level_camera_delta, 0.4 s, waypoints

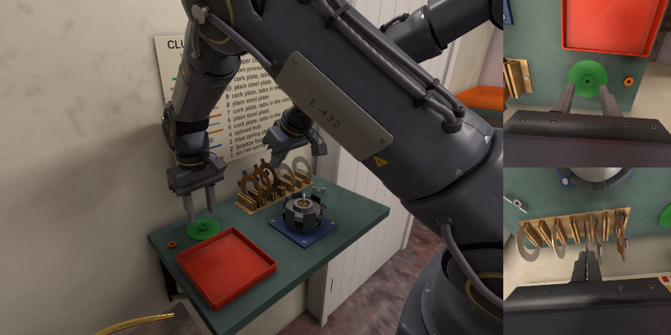R 49 295 636, -29 87 40, -81 0 -59, 2. L -129 358 522, 0 100 0, -78 1 -62, 41. Base. Camera 408, -2 43 90, 100 4 0

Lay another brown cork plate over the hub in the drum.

R547378459471500536498 L500500500 B500500500
